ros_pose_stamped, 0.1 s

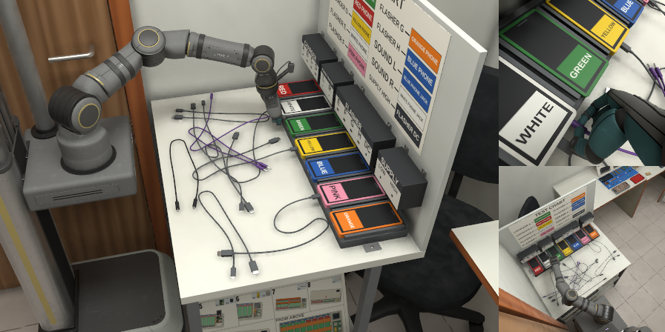R 619 96 825, 22 55 -80, -5 -82 -57, 0, tips 14 31 90, 16 45 92, 5 38 52. Base. Camera 255 -1186 1760, 16 74 -65, 97 -22 -1
pose: {position: {x: 0.6190, y: 0.0960, z: 0.8255}, orientation: {x: -0.948, y: 0.057, z: -0.097, w: 0.297}}
gripper: {position: 0.0000}
thumb: {thumb_x: 0.0137, thumb_y: 0.0306, thumb_z: 0.0902}
index: {index_x: 0.0157, index_y: 0.0453, index_z: 0.0917}
middle: {middle_x: 0.0055, middle_y: 0.0382, middle_z: 0.0523}
base: {forward: 0.0000, left: 0.0000, turn_left: 0.000}

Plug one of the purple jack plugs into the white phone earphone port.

pose: {position: {x: 0.6196, y: 0.0963, z: 0.8253}, orientation: {x: -0.948, y: 0.057, z: -0.097, w: 0.297}}
thumb: {thumb_x: 0.0137, thumb_y: 0.0296, thumb_z: 0.0902}
index: {index_x: 0.0157, index_y: 0.0463, index_z: 0.0917}
middle: {middle_x: 0.0055, middle_y: 0.0383, middle_z: 0.0523}
base: {forward: 0.0001, left: 0.0000, turn_left: 0.000}
